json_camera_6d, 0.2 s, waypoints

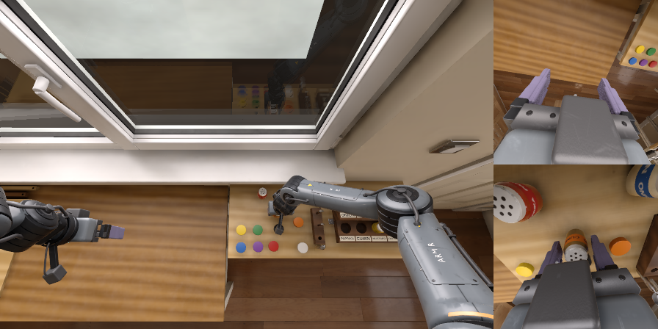R 132 206 936, 0 36 93, 100 -1 0, 57. L -388 182 574, 0 36 93, 100 0 0, 94. Base. Head 0 69. Camera 987, 0 -36 -93
{"right": {"position": [0.132, 0.206, 0.936], "rotation": [-0.005, -0.931, 0.364, 1.000, -0.005, 0.002], "gripper": 0.057}, "left": {"position": [-0.388, 0.182, 0.574], "rotation": [0.002, -0.932, 0.363, 1.000, 0.002, -0.001], "gripper": 0.094}, "base": [0.000, 0.000, 0.000], "head": [0.002, 1.200]}

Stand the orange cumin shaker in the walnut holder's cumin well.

{"right": {"position": [0.133, 0.205, 0.935], "rotation": [-0.005, -0.931, 0.364, 1.000, -0.004, 0.002], "gripper": 0.029}, "left": {"position": [-0.388, 0.182, 0.574], "rotation": [0.002, -0.932, 0.362, 1.000, 0.002, -0.001], "gripper": 0.094}, "base": [0.000, 0.000, 0.000], "head": [0.002, 1.200]}
